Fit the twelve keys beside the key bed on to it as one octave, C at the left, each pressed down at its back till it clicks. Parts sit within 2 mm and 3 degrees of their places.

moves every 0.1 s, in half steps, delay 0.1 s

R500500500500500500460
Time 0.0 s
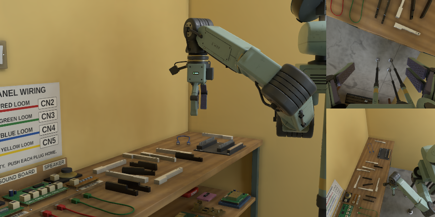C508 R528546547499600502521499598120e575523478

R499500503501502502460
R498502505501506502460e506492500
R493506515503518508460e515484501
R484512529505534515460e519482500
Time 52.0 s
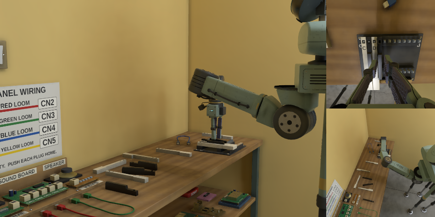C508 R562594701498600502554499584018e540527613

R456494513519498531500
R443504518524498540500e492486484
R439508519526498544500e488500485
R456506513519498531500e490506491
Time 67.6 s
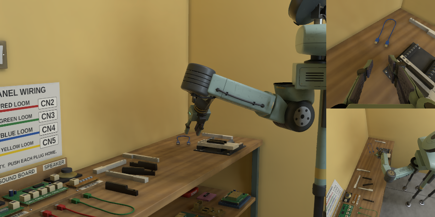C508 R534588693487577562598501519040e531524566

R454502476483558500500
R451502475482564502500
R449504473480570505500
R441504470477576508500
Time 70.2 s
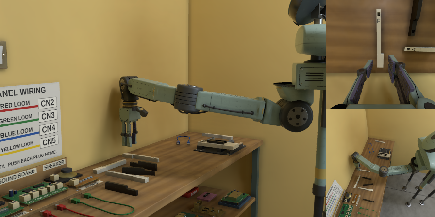C508 R468595664500600500447500415040e525541594

R499538503501500502500
R501542502
R500538500
R500526500
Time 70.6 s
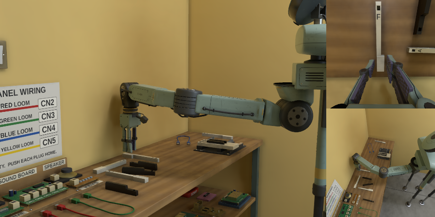C508 R468603664500600500446500416032e524545594

R500512500
R500504500
hold
R500500500500500500468
hold
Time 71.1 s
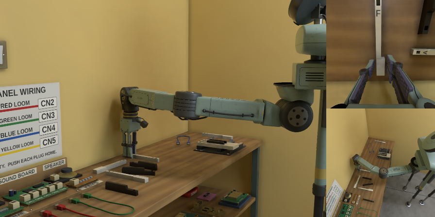C508 R468606664499600500446500416032e524546594

R500500500
hold
hold
hold
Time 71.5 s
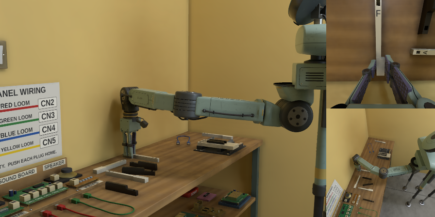C508 R468606664499600500446500416022e524546594

hold
hold
R500492500
R500478500
R500452500
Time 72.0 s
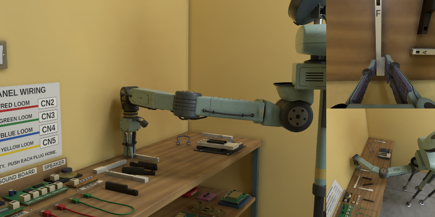C508 R468604664499600500446500416022e524545594

R504430501500498500500
R521430505500488500500
R539444514500474500500
R567468521499454498500
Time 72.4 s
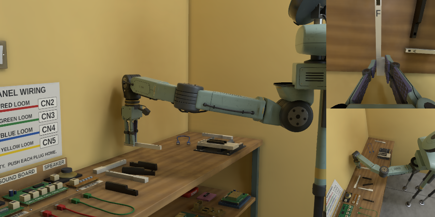C508 R472590666499600500455500411022e525538593

R591486532499436498500
R606498538499424498500
R611500540499420498500
R614500541501416497500
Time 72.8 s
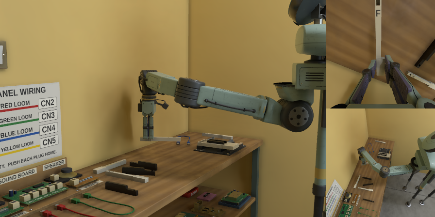C508 R493588673499600499506499400022e526533590

R611500540502418499500e507472508
R609500541502416499500
R606500538499418498500
R604500538499416498500
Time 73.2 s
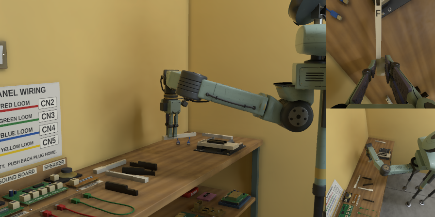C508 R516588682499600499562500422022e528528592

R601500535501416497500
R603500534501416497500e507492532
R600500531500418500500e505498534
R596500528500418500500e505502539
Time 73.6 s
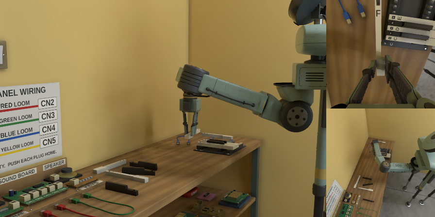C508 R538588689500600499596500472022e529524600

R596500528500416500500e505506539
R597500524502416499500e510498541
R598500521502416499500e509506544
R599500519499416498500e512502547
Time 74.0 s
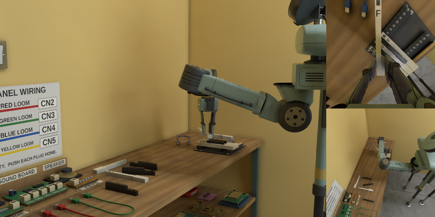C508 R559588694499600500594501533022e531525608

R597504517499418498500e517494549
R589508514500424500500e514504546
R580512511500436500500e511512543
R558516508500452500500
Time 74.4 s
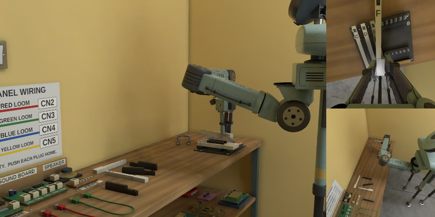C508 R578590697500600499563501578022e534525619

R531518504500472500500
R513514502
R504508501501496497500
hold
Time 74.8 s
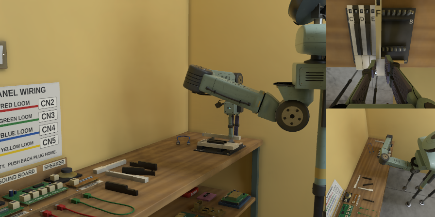C508 R583593698500600499553500585022e535525621

hold
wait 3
R500504500501500502500
R499508498
R499512498
